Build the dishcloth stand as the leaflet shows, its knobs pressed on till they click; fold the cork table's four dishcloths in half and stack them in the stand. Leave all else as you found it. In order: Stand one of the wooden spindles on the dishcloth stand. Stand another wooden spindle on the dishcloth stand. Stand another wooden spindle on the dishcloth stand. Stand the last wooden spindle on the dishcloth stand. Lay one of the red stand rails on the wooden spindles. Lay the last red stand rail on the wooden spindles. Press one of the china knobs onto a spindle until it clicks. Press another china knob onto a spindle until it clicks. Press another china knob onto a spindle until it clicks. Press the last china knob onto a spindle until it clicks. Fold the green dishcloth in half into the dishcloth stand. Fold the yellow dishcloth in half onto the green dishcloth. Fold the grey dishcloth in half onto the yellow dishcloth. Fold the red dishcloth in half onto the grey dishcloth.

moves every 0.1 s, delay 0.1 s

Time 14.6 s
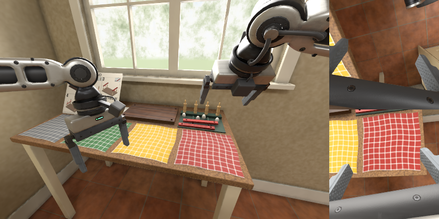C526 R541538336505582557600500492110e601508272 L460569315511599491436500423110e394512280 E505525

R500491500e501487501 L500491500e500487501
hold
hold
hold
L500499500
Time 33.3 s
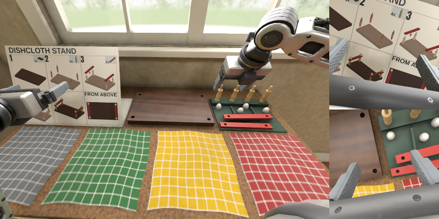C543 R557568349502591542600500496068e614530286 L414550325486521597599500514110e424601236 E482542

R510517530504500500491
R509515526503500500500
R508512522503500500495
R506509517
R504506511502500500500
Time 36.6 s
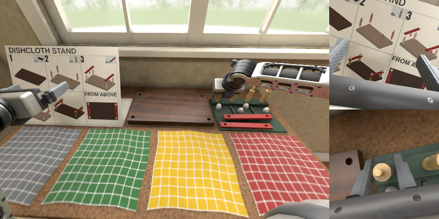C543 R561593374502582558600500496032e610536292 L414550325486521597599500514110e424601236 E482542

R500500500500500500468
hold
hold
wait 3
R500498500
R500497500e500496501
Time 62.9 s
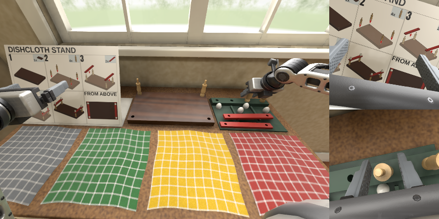C543 R596592373502582557600500496042e620534275 L414549325486521597599500514110e424601236 E482542

hold
R500500499
R500500499500501500489
R500500500
hold
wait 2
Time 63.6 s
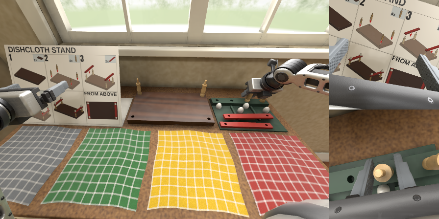C543 R596592373502582557600500495031e620534275 L414549325486521597599500514110e424601236 E482542

R500500500500499500468
hold
R501500500
hold
hold
hold
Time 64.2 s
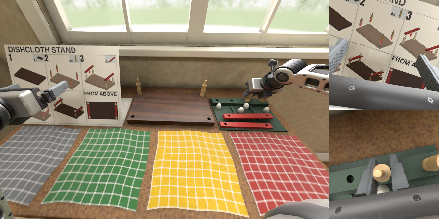C543 R596592373502582557600500496019e620534275 L414549325486521597599500514110e424601236 E482542

R500498500
R500496500
R500494500
R500492500
R499491500
R499490500
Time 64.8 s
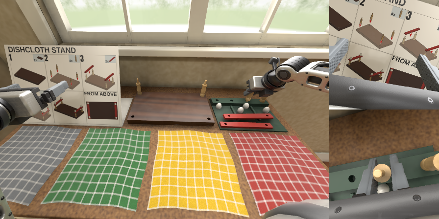C543 R596589373502582557600500496019e620534274 L414549325486521597599500514110e424601236 E482542

R500489500
R500489500
R498488499
R495487499
R485490497
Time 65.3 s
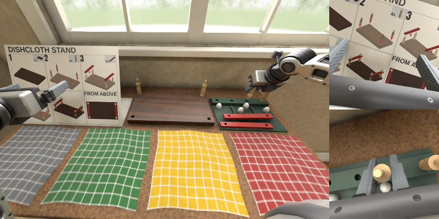C543 R596583373502582557600500496019e620534274 L414549325486521597599500514110e424601236 E482542

R474496494
R465499493
R461500492e495497512
R459500491e494496514
R459501491500500500500e492495516 Le501499499
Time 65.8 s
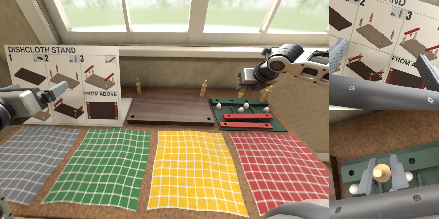C543 R579582369502582557600500496019e618533279 L414550325486521597599500514110e424601235 E482542

R460501491
R459499491
R459501490
R459500491
R459499492
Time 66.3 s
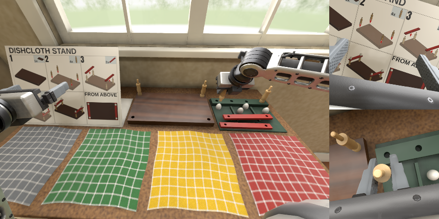C543 R556582364502582557600500496019e611532290 L414550325486521597599500514110e424601236 E482542

R459500491
R459500491e477493525
R459500491
R460499491
R460500491
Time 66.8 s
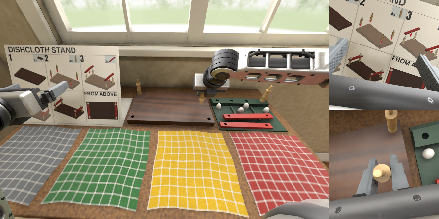C543 R533581359502582557600500496019e598529304 L414549325486521597599500514110e424601236 E482542

R459500491
R459500491
R459500491
R459500491e461497518
R459500491e461495515
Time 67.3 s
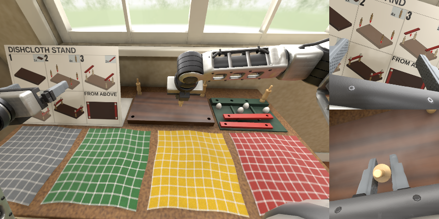C543 R511581354502582557600500496019e578528316 L414550325486521597599500514110e424601236 E482542

R460500491
R460500491
R459499491
R459500491
R460500491
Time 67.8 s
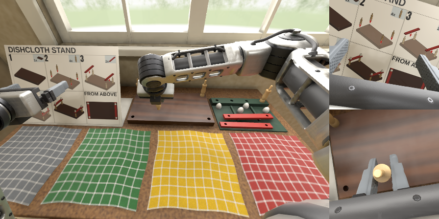C543 R488581349502582557600500496019e556528321 L414549325486521597599500514110e424601236 E482542

R464500492e462497500
R469500493e469499499
R478503495e479503499
R487508497e486504499 Le500500499
R494511499
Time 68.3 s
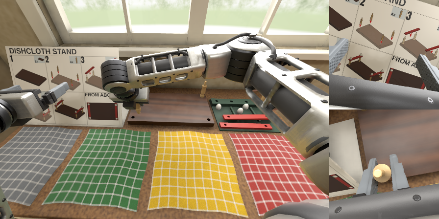C543 R472583345503582557600500496019e542530321 L414551325486521597599500514110e425601235 E482542

R498510500
R500505500
hold
hold
R498501500
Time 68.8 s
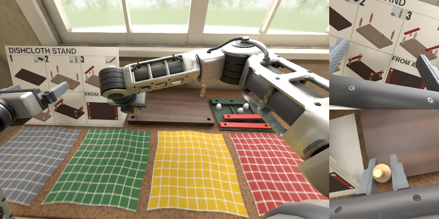C543 R471586345502582557600500496019e541531320 L414550325486521597599500514110e424601236 E482542

R495501501
R492502501
R491502501
R492502501
R494501501
